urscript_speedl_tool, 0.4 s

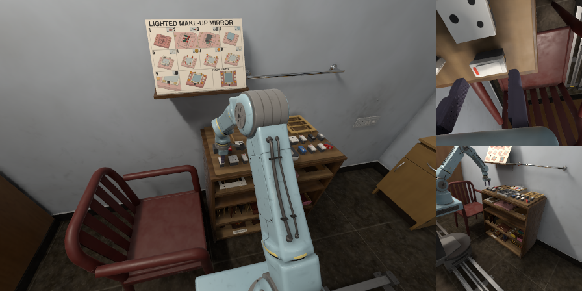R 19 579 588, 0 100 1, 20 1 -98, 53. Base. Head -11 40. Camera 1437, 0 64 77, 100 0 0

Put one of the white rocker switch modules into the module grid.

speedl(in_tool([0.002, -0.008, 0.052, -0.02, 0.00, 0.00]), a=5)
rq_move(68)
set_base([0.000, 0.000, 0.000])
set_head([0.00, 0.00])
